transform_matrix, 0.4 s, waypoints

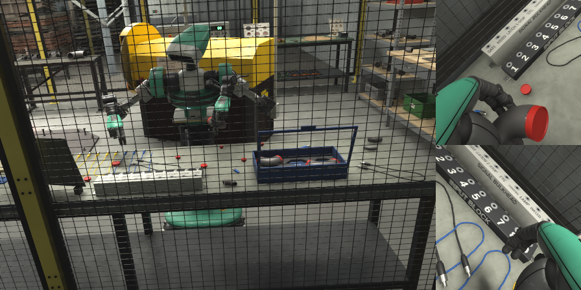R 512 -339 136, 2 7 -100, 95 31 4, 52, tips 15 13 124, 23 80 126, 6 81 125, -10 40 66, -22 39 59. L 472 145 190, -14 -13 -98, -94 33 9, 34, tips 15 -24 123, 25 -72 126, 6 -73 126, -10 -43 56, -22 -42 51. Base. Camera 2193 182 809, -92 -2 -40, 0 100 -6
right matrix: -0.311 0.950 0.023 0.512 0.949 0.309 0.068 -0.339 0.058 0.043 -0.997 0.136; gripper: 0.052; thumb: 0.015 0.013 0.124; index: 0.023 0.080 0.126; middle: 0.006 0.081 0.125; ring: -0.010 0.040 0.066; little: -0.022 0.039 0.059
left matrix: -0.311 -0.941 -0.136 0.472 -0.936 0.328 -0.126 0.145 0.163 0.088 -0.983 0.190; gripper: 0.034; thumb: 0.015 -0.024 0.123; index: 0.025 -0.072 0.126; middle: 0.006 -0.073 0.126; ring: -0.010 -0.043 0.056; little: -0.022 -0.042 0.051
base: 0.000 0.000 0.000

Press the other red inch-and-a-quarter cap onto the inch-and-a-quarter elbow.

right matrix: -0.308 0.952 0.007 0.511 0.952 0.308 0.005 -0.390 0.003 0.008 -1.000 0.119; thumb: 0.015 0.014 0.124; ring: -0.010 0.040 0.065; little: -0.021 0.039 0.059
left matrix: -0.412 -0.911 0.001 0.465 -0.911 0.412 0.008 0.175 -0.008 0.002 -1.000 0.198; gripper: 0.018; thumb: 0.020 -0.062 0.107; index: 0.022 -0.053 0.121; middle: 0.006 -0.053 0.118
